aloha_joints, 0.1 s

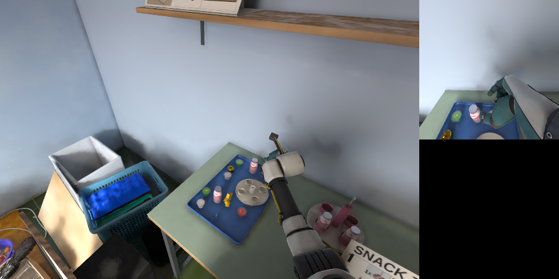R joints 26 19 71 -1 -46 79, 642 -426 140, 60 29 -74, 44 -90 0, 25, tips 15 19 124, 15 75 126, 6 44 74, -10 40 66, -22 39 59. Torso joints 385. Base. Head -14 37. Camera 84 -26 739, 76 -19 -62, -24 -97 0
[0.456, 0.339, 1.241, -0.013, -0.800, 1.376, 0.26, 0.015, 0.019, 0.124, 0.015, 0.075, 0.126, 0.006, 0.044, 0.074, -0.010, 0.040, 0.066, -0.022, 0.039, 0.059, 0.385, 0.000, 0.000, 0.000, -0.246, 0.649]

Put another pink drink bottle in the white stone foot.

[0.514, 0.345, 1.118, 0.169, -0.704, 1.146, 0.26, 0.015, 0.019, 0.124, 0.015, 0.075, 0.126, 0.006, 0.044, 0.074, -0.010, 0.040, 0.066, -0.021, 0.040, 0.058, 0.385, 0.000, 0.000, 0.000, -0.244, 0.649]
